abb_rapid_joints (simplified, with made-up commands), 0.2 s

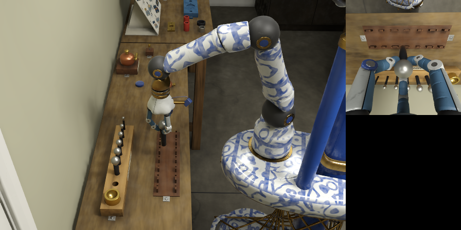R joints -46 15 -36 110 10 59 -67, 443 107 160, -2 -1 -100, 28 96 -2, 14, tips 0 -16 145, 13 8 145, -11 6 144. Torso joints 535. Base. Camera 149 1090 1060, 19 -75 -63, -97 -26 1
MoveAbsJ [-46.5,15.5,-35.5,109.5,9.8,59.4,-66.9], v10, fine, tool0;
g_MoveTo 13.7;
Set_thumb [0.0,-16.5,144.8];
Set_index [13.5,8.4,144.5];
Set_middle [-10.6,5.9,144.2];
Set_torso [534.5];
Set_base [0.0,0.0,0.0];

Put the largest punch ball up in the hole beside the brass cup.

MoveAbsJ [-48.7,19.7,-32.9,101.5,11.4,63.5,-60.7], v300, fine, tool0;
g_MoveTo 0.4;
Set_thumb [0.0,-10.9,142.5];
Set_index [5.7,2.6,140.3];
Set_middle [-3.9,2.1,140.6];
Set_base [-0.2,0.1,0.0];
